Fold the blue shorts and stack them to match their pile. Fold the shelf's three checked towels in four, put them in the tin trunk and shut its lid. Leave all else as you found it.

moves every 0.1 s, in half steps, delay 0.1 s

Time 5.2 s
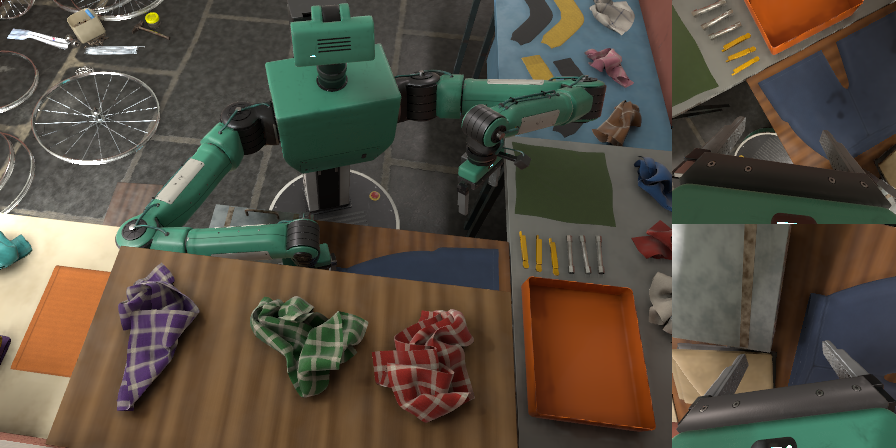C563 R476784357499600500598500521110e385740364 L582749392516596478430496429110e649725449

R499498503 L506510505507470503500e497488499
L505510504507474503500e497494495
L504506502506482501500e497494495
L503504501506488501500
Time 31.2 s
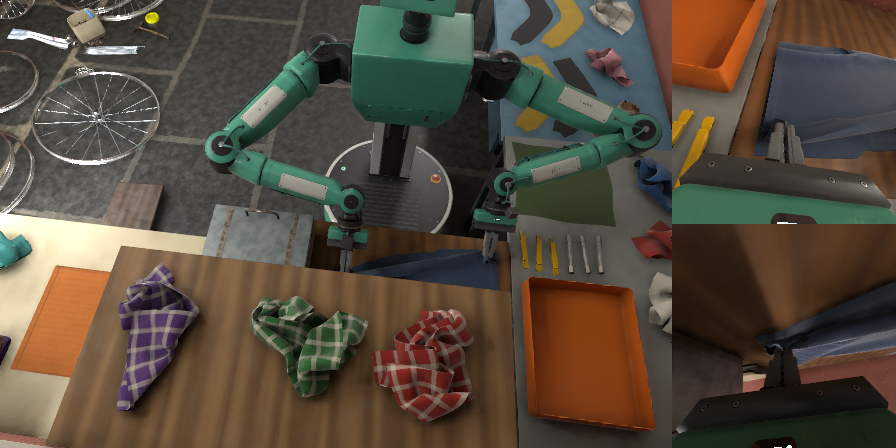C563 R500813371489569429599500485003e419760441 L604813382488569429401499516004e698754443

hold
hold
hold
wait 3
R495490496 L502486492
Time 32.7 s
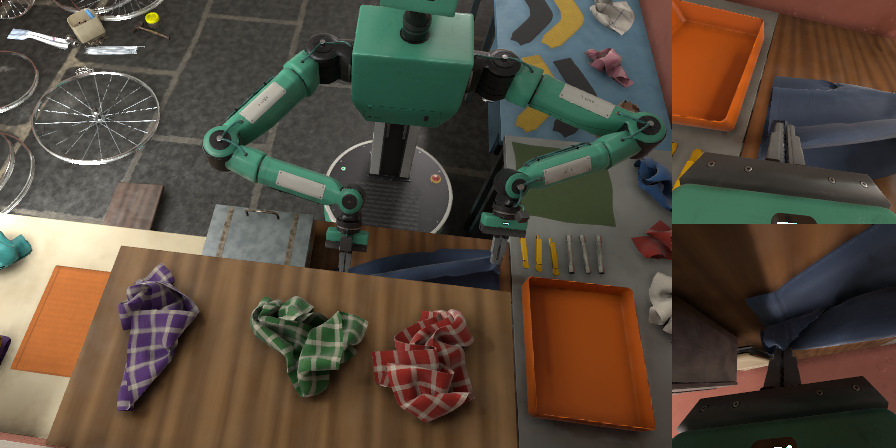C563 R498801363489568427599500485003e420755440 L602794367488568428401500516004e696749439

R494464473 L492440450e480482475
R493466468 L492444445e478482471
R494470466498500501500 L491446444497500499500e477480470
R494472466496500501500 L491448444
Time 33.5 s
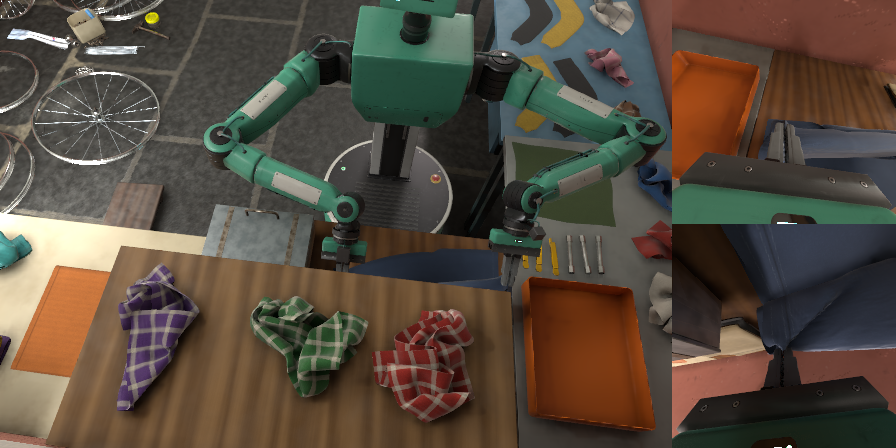C563 R496789349489565425599500485002e422749437 L598772343488565425401500515004e687741428

R494478466497500499500 L491458441497500499500
R492482464 L490468436e469488468
R491486462 L488476433e466484468
R494488466 L490482439498500501500
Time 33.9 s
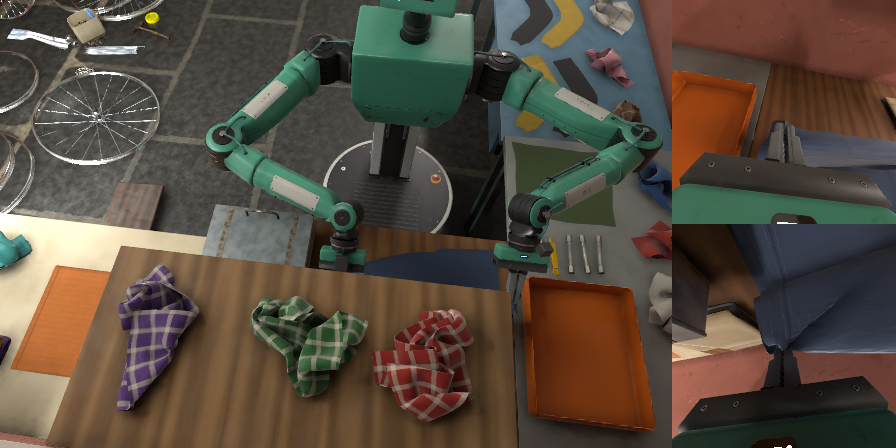C563 R495785341489564424599500485002e424747435 L596765329488565425401500516004e681738422

R494492470 L491486448
R497490478 L495490460
R495492486 L496492473
R497496495 L499494488
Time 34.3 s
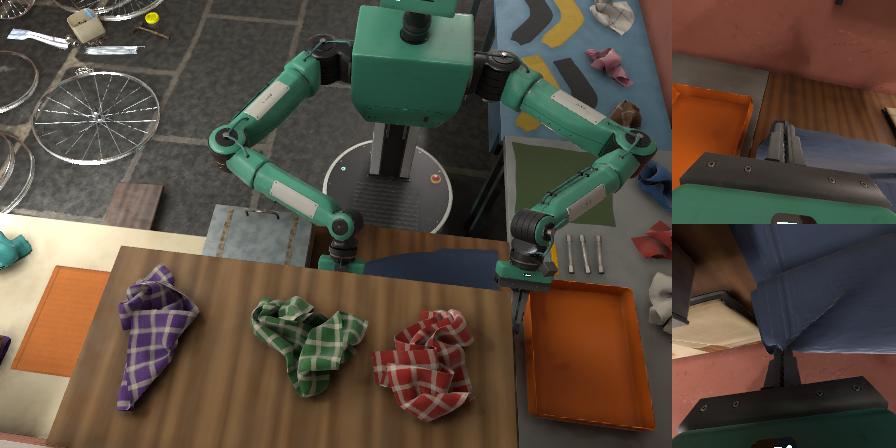C563 R494784334489564424599500485002e427746433 L594763318488565425401500516004e675736416

L499494498
R499498503
hold
hold
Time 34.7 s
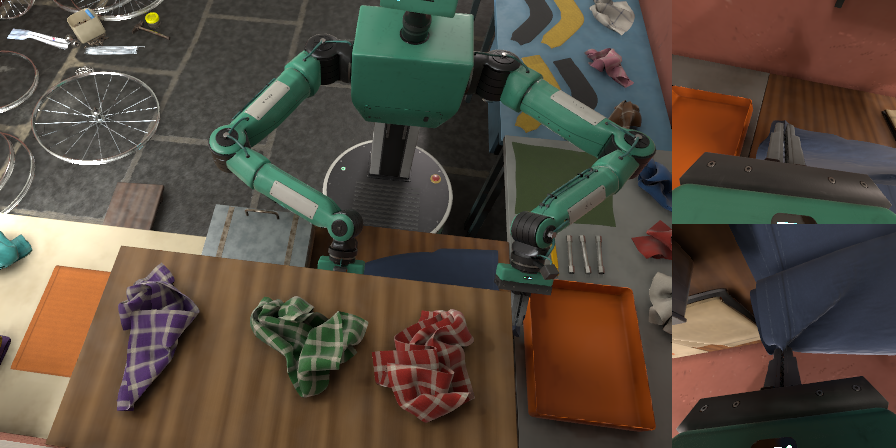C563 R494783334489564424599500485002e427746433 L594762317488564424401500516004e674736415

R498496497498502501500 L498494494497500499500
R496496491496502501500 L496490483
R496494483494500502500 L494484470496500501500
R495492479494500502500 L494480463493500500500
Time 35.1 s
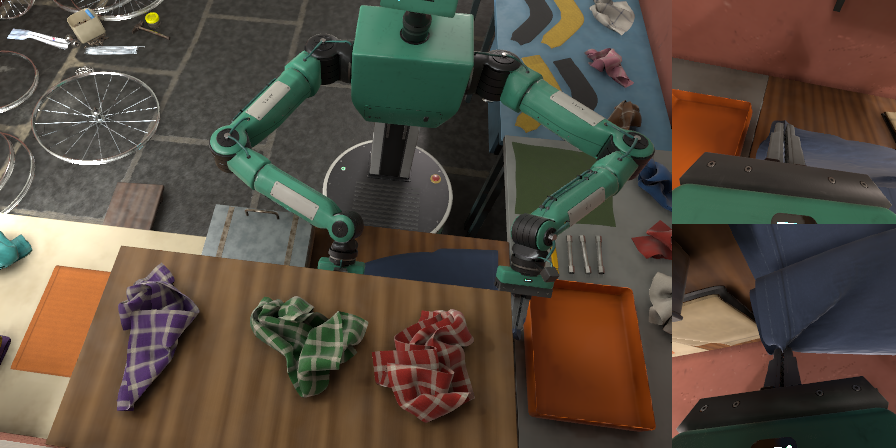C563 R493783332488563423599500484002e428746433 L593761314488563424401500516004e673736415

R495492479494500502500 L494480463493500500500
R495494482494500502500 L496484469494498502500
R495494486496500501500 L497486478496498501500
R497494492497500499500 L497490485496500501500e487494492
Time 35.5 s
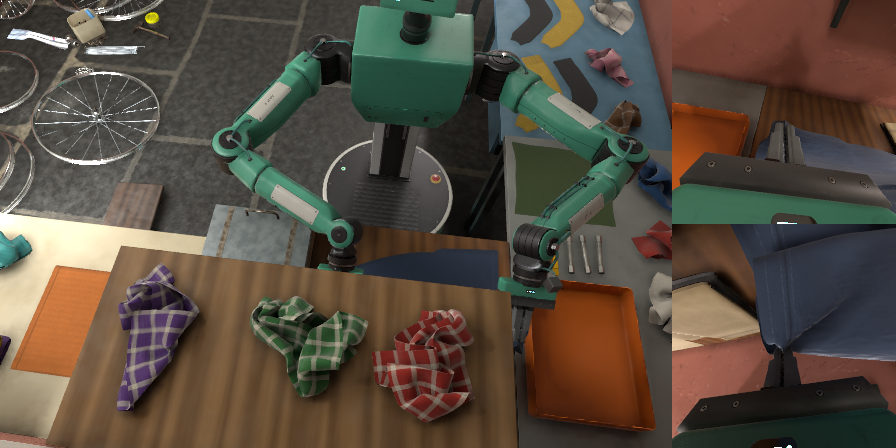C563 R492782327488560421599500485002e429746432 L592758306487560421401500515004e668736411

L498492494
hold
hold
hold
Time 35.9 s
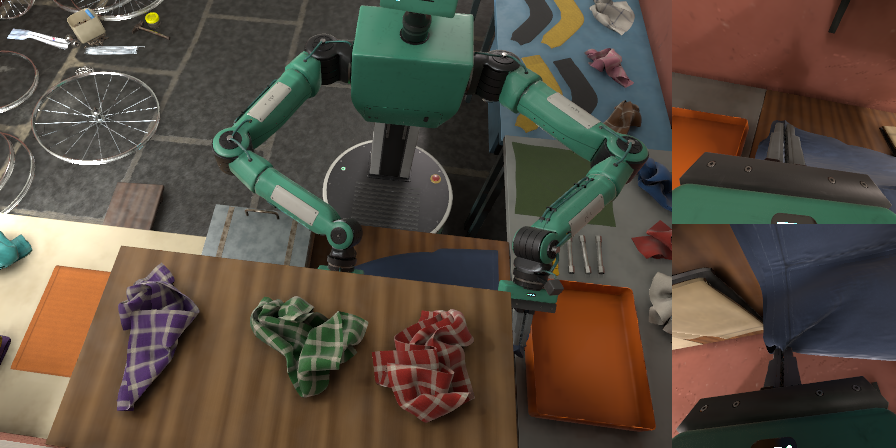C563 R492782326488559420599500485002e429746431 L592757305487559420401499516004e667735411

hold
hold
R498498501
hold
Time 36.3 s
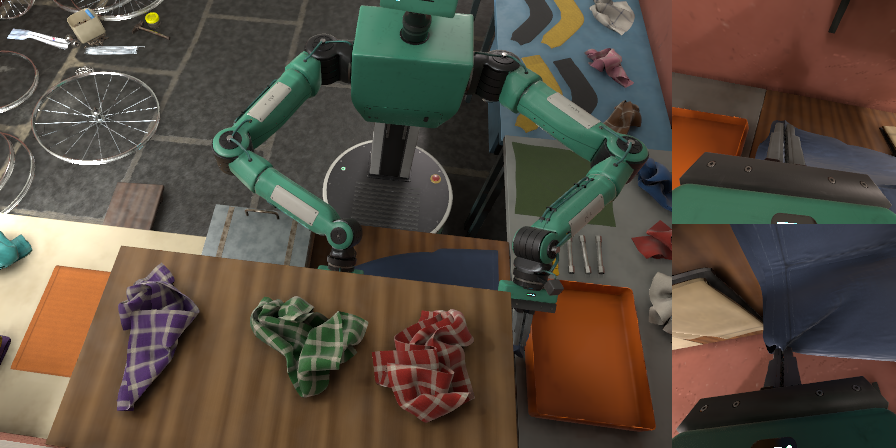C563 R492782326488559420599500485002e429746431 L592757305487559420401499516004e667735411

hold
hold
hold
hold
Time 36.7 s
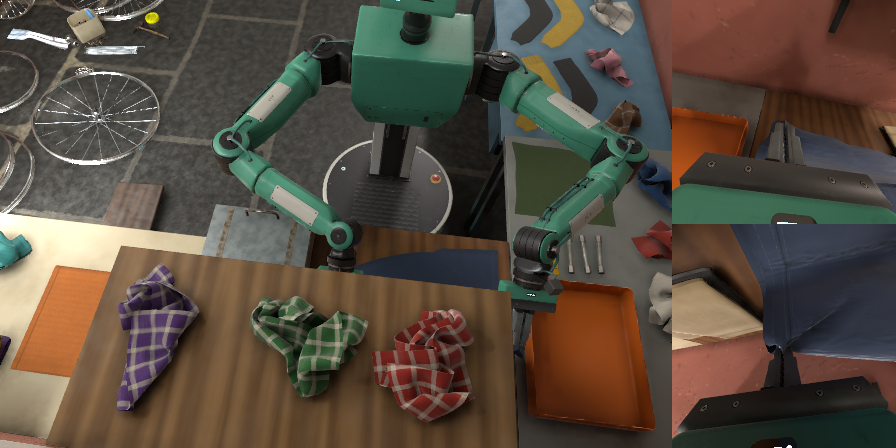C563 R492782326488559420599500485002e429746431 L592757305487559420401499516004e667735411

hold
hold
hold
hold
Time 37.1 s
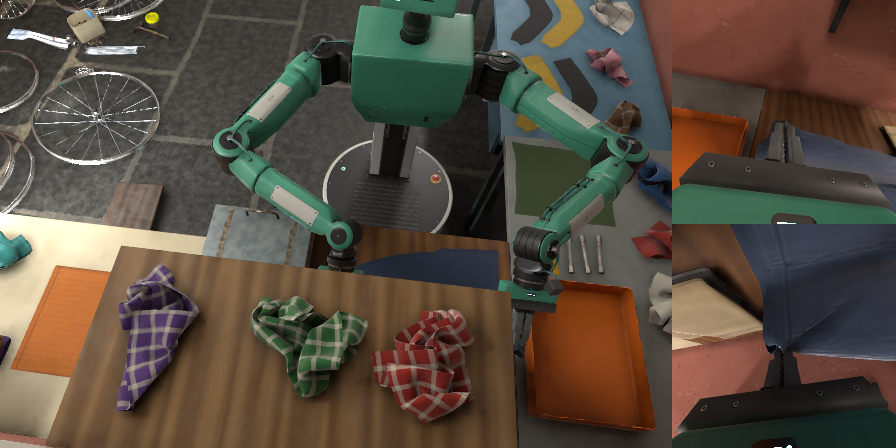C563 R492782326488559420599500485002e429746431 L592757305487559420401499516004e667735411

hold
hold
hold
hold
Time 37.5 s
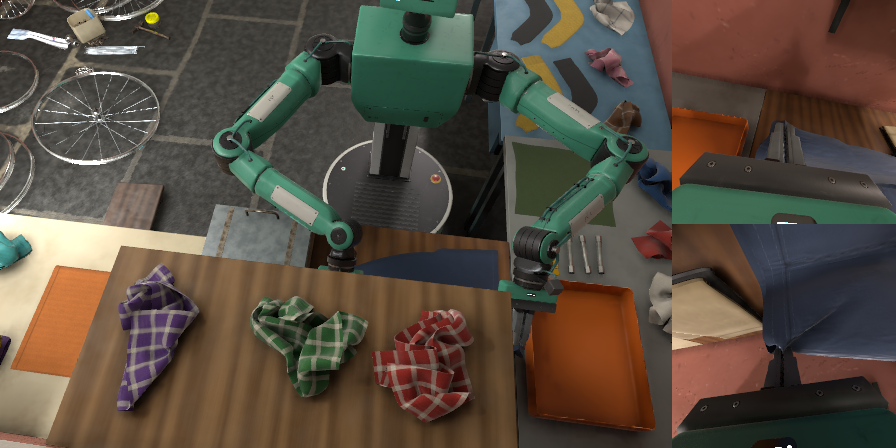C563 R492782326488559420599500485002e429746431 L592757305487559420401499516004e667735411

hold
hold
hold
hold
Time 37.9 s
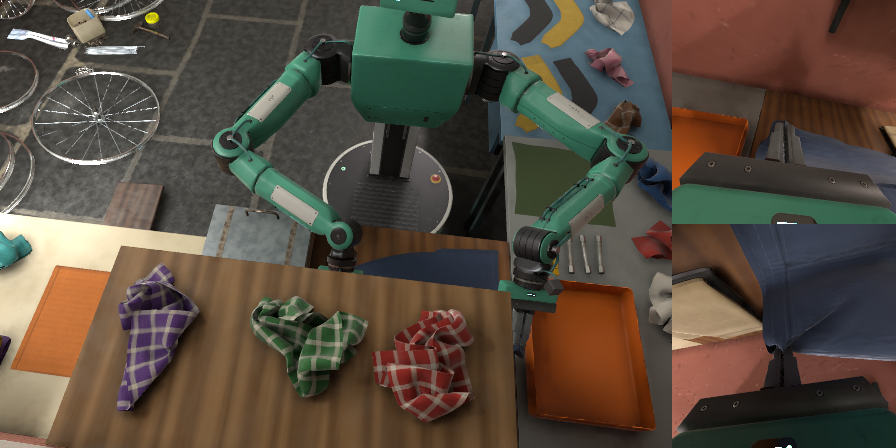C563 R492782326488559420599500485002e429746431 L592757305487559420401499516004e667735411

hold
hold
hold
hold
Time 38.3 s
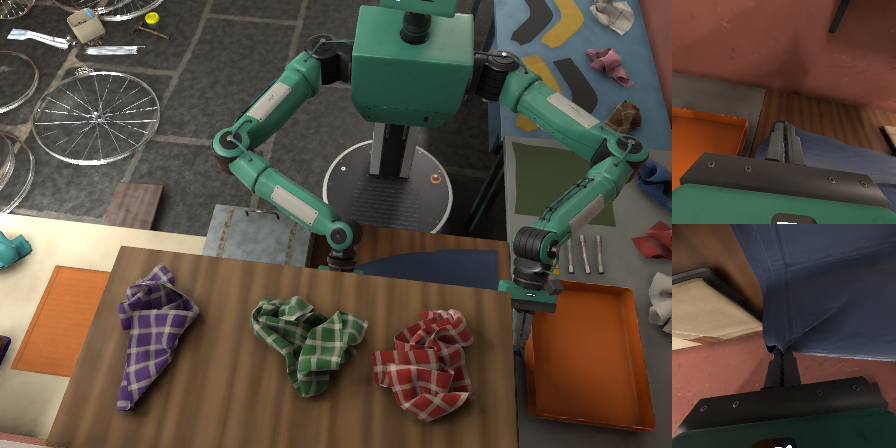C563 R492782326488559420599500485002e429746431 L592757305487559420401499516004e667735411

hold
hold
R500502510 L503502515
R501506519 L504510531
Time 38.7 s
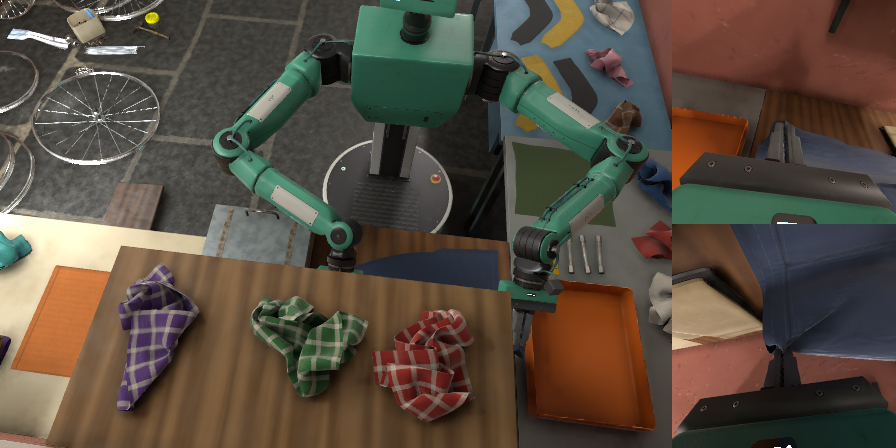C563 R492782326488559420599500485002e429746431 L592757305487559420401499516004e667735411

R502510528 L507516546
R504512534 L508520558
R503516537 L508524562
R503516537 L508524562
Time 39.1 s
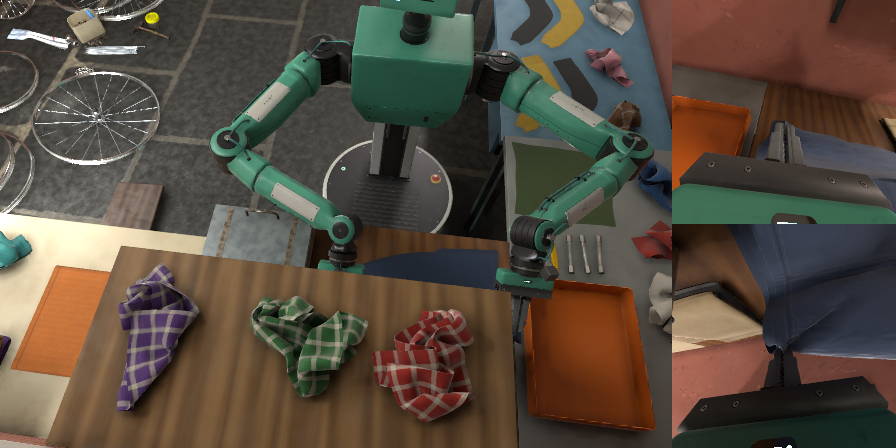C563 R493784332488559420599500485002e427748433 L593761315487559420401499516004e673737415

R503516537 L508524562e529510524
R505516535 L510526564e527504525
R505516535 L508530562
R502518535 L508534558
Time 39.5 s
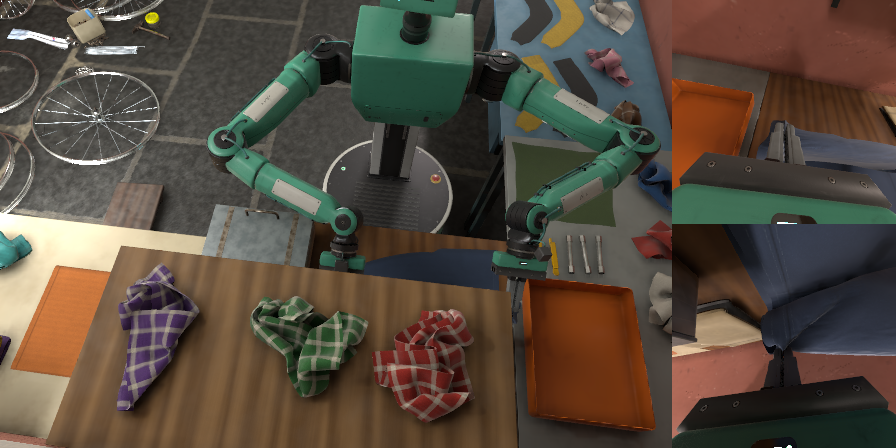C563 R494788340488559420599500485002e425749435 L596767328487558420401499516004e680739421

R504520534 L506538552
R503522532 L508544550
R503522532502500499500 L508544550
R503524532 L507544549
